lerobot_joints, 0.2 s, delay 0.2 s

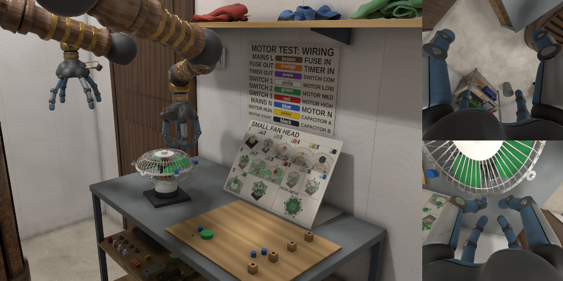R joints 0 72 -96 58 77 -75 8, 744 124 171, 1 -1 -100, 60 80 0, 41, tips 0 -30 179, 31 0 179, 0 30 179, -30 0 179. L joints -18 70 87 107 -71 -98 3, 561 563 323, 0 0 -100, 0 -100 0, 195, tips 0 110 179, 110 0 179, 0 -110 179, -110 0 179. Torso joints 536. Base. Camera -330 -930 634, 73 62 -28, 64 -77 -1
{"right_j1.pos": 0.2, "right_j2.pos": 72.1, "right_j3.pos": -96.4, "right_j4.pos": 58.0, "right_j5.pos": 77.1, "right_j6.pos": -75.2, "right_j7.pos": 7.6, "right_grip.pos": 21, "right_thumb_x.pos": 0.0, "right_thumb_y.pos": -30.5, "right_thumb_z.pos": 178.6, "right_index_x.pos": 30.8, "right_index_y.pos": 0.1, "right_index_z.pos": 178.8, "right_middle_x.pos": 0.1, "right_middle_y.pos": 29.8, "right_middle_z.pos": 178.7, "right_ring_x.pos": -30.2, "right_ring_y.pos": -0.1, "right_ring_z.pos": 178.8, "left_j1.pos": -17.6, "left_j2.pos": 69.9, "left_j3.pos": 86.8, "left_j4.pos": 106.6, "left_j5.pos": -71.3, "left_j6.pos": -98.5, "left_j7.pos": 3.1, "left_grip.pos": 100, "left_thumb_x.pos": 0.0, "left_thumb_y.pos": 109.8, "left_thumb_z.pos": 178.8, "left_index_x.pos": 109.7, "left_index_y.pos": 0.0, "left_index_z.pos": 178.8, "left_middle_x.pos": 0.0, "left_middle_y.pos": -109.8, "left_middle_z.pos": 178.8, "left_ring_x.pos": -109.8, "left_ring_y.pos": 0.0, "left_ring_z.pos": 178.8, "t1.pos": 535.9, "forward.pos": 0.0, "left.pos": 0.0, "turn_left.pos": 0.0}

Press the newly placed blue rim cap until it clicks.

{"right_j1.pos": -0.4, "right_j2.pos": 71.0, "right_j3.pos": -96.3, "right_j4.pos": 56.2, "right_j5.pos": 76.7, "right_j6.pos": -74.3, "right_j7.pos": 6.6, "right_grip.pos": 21, "right_thumb_x.pos": 0.0, "right_thumb_y.pos": -30.6, "right_thumb_z.pos": 178.5, "right_index_x.pos": 31.0, "right_index_y.pos": 0.0, "right_index_z.pos": 178.8, "right_middle_x.pos": 0.1, "right_middle_y.pos": 30.2, "right_middle_z.pos": 178.9, "right_ring_x.pos": -30.3, "right_ring_y.pos": -0.1, "right_ring_z.pos": 178.7, "left_j1.pos": -17.5, "left_j2.pos": 69.9, "left_j3.pos": 86.8, "left_j4.pos": 106.2, "left_j5.pos": -71.3, "left_j6.pos": -98.4, "left_j7.pos": 3.3, "left_grip.pos": 100, "left_thumb_x.pos": 0.0, "left_thumb_y.pos": 109.8, "left_thumb_z.pos": 178.8, "left_index_x.pos": 109.7, "left_index_y.pos": 0.0, "left_index_z.pos": 178.8, "left_middle_x.pos": 0.0, "left_middle_y.pos": -109.8, "left_middle_z.pos": 178.8, "left_ring_x.pos": -109.8, "left_ring_y.pos": 0.0, "left_ring_z.pos": 178.8, "t1.pos": 535.7, "forward.pos": 0.0, "left.pos": 0.0, "turn_left.pos": 0.0}
